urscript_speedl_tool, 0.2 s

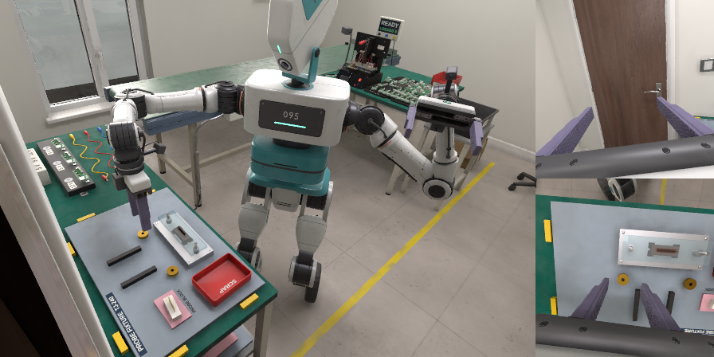R -310 631 666, 0 100 -1, 62 -1 -79, 64. L 403 311 623, -41 7 -91, -91 -2 41, 128. Base. Camera 716, 4 58 82, 100 -7 0

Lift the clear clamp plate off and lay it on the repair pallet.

speedl(in_tool([0.094, 0.082, -0.090, 0.01, 0.03, 1.71]), a=5) # right
rq_move(128) # right
speedl(in_tool([0.000, 0.000, 0.000, 0.00, 0.00, 0.00]), a=5) # left
rq_move(0) # left
set_base([0.000, 0.000, 0.00])
